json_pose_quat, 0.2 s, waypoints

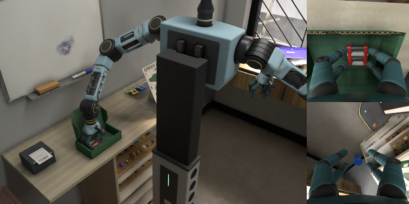R 410 -165 1052, 0 21 -98, -72 68 15, 45, tips 19 -31 131, 19 31 131, -19 30 131, -19 -31 131. L -287 390 881, -3 -1 -100, -100 2 3, 45, tips 18 30 130, 19 -31 131, -19 -31 131, -19 30 131. Base. Camera -970 -547 1865, 65 52 -55, 62 -78 0
{"right": {"position": [0.410, -0.165, 1.052], "rotation": [0.040, -0.389, 0.915, 0.096], "gripper": 0.045, "thumb": [0.019, -0.031, 0.131], "index": [0.019, 0.031, 0.131], "middle": [-0.019, 0.030, 0.131], "ring": [-0.019, -0.031, 0.131]}, "left": {"position": [-0.287, 0.390, 0.881], "rotation": [0.013, 0.700, -0.714, -0.006], "gripper": 0.045, "thumb": [0.018, 0.030, 0.130], "index": [0.019, -0.031, 0.131], "middle": [-0.019, -0.031, 0.131], "ring": [-0.019, 0.030, 0.131]}, "base": [0.000, 0.000, 0.000]}

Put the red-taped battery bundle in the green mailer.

{"left": {"position": [-0.286, 0.392, 0.872], "rotation": [0.014, 0.699, -0.714, -0.012], "gripper": 0.031, "thumb": [0.018, 0.016, 0.127], "index": [0.019, -0.006, 0.124], "middle": [-0.019, -0.006, 0.124], "ring": [-0.019, 0.005, 0.123]}}
